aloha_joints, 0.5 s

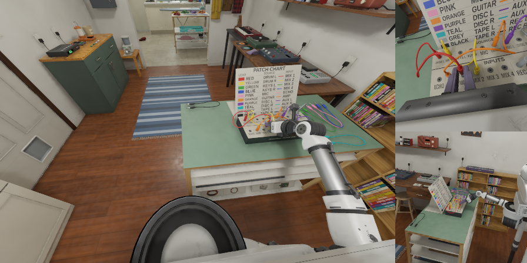R joints 108 75 -82 101 88 -50 -14, 681 -435 872, 78 2 -63, 1 -100 -1, 13. Torso joints 567. Base. Camera 248 -10 1356, 66 -8 -75, -12 -99 0
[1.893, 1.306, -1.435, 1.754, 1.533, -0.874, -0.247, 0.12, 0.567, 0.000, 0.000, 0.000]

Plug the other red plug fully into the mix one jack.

[1.890, 1.302, -1.456, 1.747, 1.527, -0.853, -0.252, 0.00, 0.567, 0.000, 0.000, 0.000]
